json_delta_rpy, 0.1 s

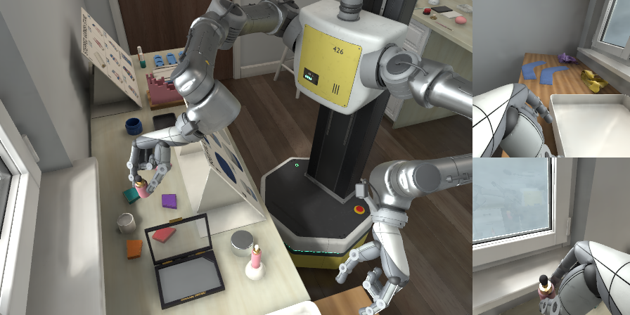R 833 75 1004, 54 19 -82, 41 -91 6, 9, tips 16 33 134, 16 67 135, 7 49 68, -11 47 60. L 642 499 908, 63 -18 -75, -27 -96 0, 35, tips 13 -15 134, 16 -86 135, 7 -47 80, -11 -44 71. Base. Camera 1007 582 1558, -47 -55 -69, -76 66 0

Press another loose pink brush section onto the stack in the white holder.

{"right": {"position": {"x": -7.8, "y": 23.0, "z": 1.0}, "rotation": {"roll": -0.1, "pitch": -0.3, "yaw": 1.1}, "grip": 0.00}, "left": {"grip": 0.33}}
